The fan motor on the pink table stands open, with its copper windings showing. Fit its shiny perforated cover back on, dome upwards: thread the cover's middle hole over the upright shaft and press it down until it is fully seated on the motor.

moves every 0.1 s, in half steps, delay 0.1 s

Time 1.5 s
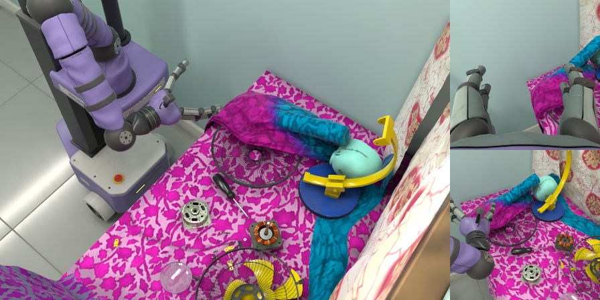C558 R488746453574507567561535429126t518426647i518574647m482574647r482426647e407682458

hold
R499500497499502502500t500506500i500495500m500495500r500505500
R500504491499506506500t500510500
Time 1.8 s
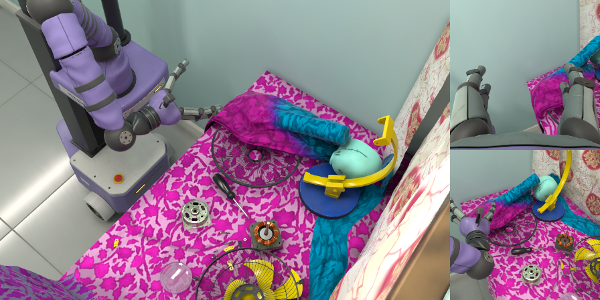C558 R488746453574508566560535428126t518427647i518573647m482573647r482427647e407682459

R500508482498514513500t500504500
R503512472498520517500t500503500i500496500m500496500r500504500
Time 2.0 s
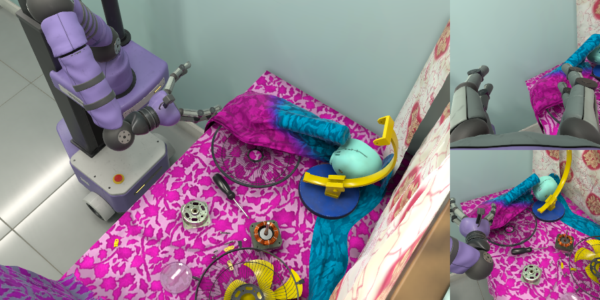C558 R488747451577511563555538425118t518434647i518569647m482569647r482431647e407681460

R501516467497524521500t500501500i500496500m500496500r500504500
R502518465495526524500i500496500m500496500r500504500
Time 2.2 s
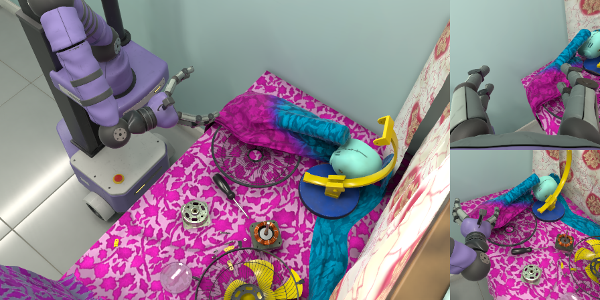C558 R489748448580516558548540422117t518433647i518567647m482567647r482433647e407680462

R502516465495528524500t500499500i500499500m500499500r500501500
R504516464497528523500t500514503i500478503m500478503r500522503
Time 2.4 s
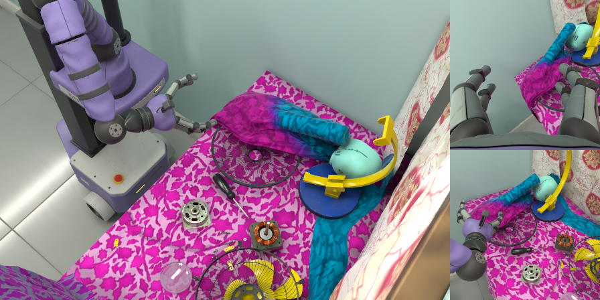C558 R489751444584525549536542417113t518435647i518564647m482564647r482436647e408678465

R504518464497526523500t500501500i500500499m500500499r500500499
R504518464495526524500t500512502i500481502m500481502r500519502
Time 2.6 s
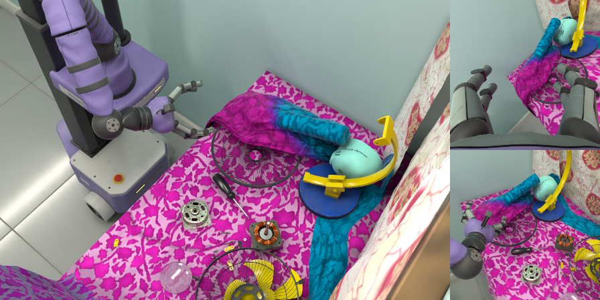C558 R489753440586532540523545413100t518440649i518556649m482556649r482444649e409676469

R503516466495528524500t500494498i500510498m500510498r500490498
R502516465495528524500
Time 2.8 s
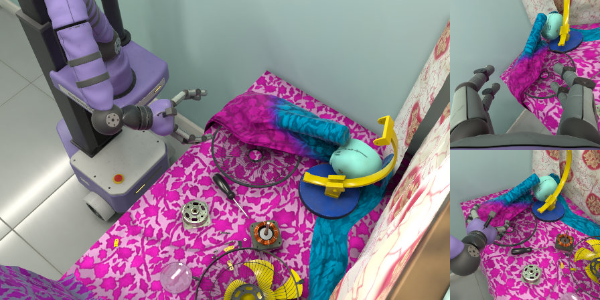C558 R490755435586541530510544411094t518443649i518553649m482553649r482447649e410675472

R503516463495526524500
R504518464497526525500
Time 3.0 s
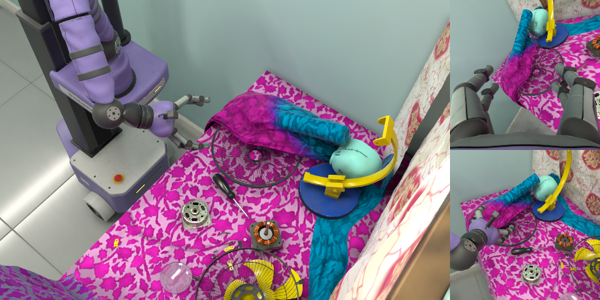C558 R490758430584551518494543410109t518437647i518562647m482562647r482438647e412673477

R504518464497528523500i500502499m500502499r500498499
R504516464496528522500
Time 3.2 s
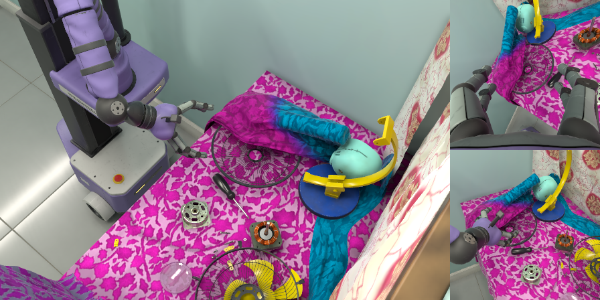C558 R491760426580559509481541411111t518437647i518563647m482563647r482437647e413672480

R504516464495528524500
R504520464496528522500
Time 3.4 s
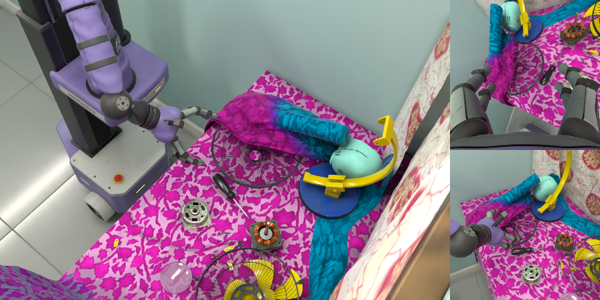C558 R491762421575566500468537413111t518436647i518564647m482564647r482436647e415671482

R503522466495528520500
R502522465493530519500
